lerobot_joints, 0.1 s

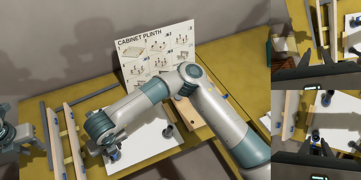R joints 96 -3 -82 103 -82 96 -81, 427 149 128, 0 0 -100, 15 -99 0, 45. L joints 131 63 -124 108 107 -88 39, 532 423 168, 0 0 -100, 0 -100 0, 44. Torso joints 605. Base. Camera 245 114 817, 50 -19 -84, -37 -93 -1
{"right_j1.pos": 96.3, "right_j2.pos": -3.4, "right_j3.pos": -82.4, "right_j4.pos": 103.4, "right_j5.pos": -82.3, "right_j6.pos": 95.6, "right_j7.pos": -80.8, "right_grip.pos": 35, "left_j1.pos": 131.2, "left_j2.pos": 63.1, "left_j3.pos": -124.0, "left_j4.pos": 108.1, "left_j5.pos": 107.3, "left_j6.pos": -88.0, "left_j7.pos": 39.4, "left_grip.pos": 35, "t1.pos": 605.2, "forward.pos": 0.0, "left.pos": 0.0, "turn_left.pos": 0.0}

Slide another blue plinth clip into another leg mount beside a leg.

{"right_j1.pos": 96.3, "right_j2.pos": -3.4, "right_j3.pos": -82.4, "right_j4.pos": 103.4, "right_j5.pos": -82.3, "right_j6.pos": 95.6, "right_j7.pos": -80.9, "right_grip.pos": 25, "left_j1.pos": 131.2, "left_j2.pos": 63.1, "left_j3.pos": -124.0, "left_j4.pos": 108.1, "left_j5.pos": 107.3, "left_j6.pos": -88.0, "left_j7.pos": 39.4, "left_grip.pos": 35, "t1.pos": 605.3, "forward.pos": 0.1, "left.pos": 0.0, "turn_left.pos": 0.0}
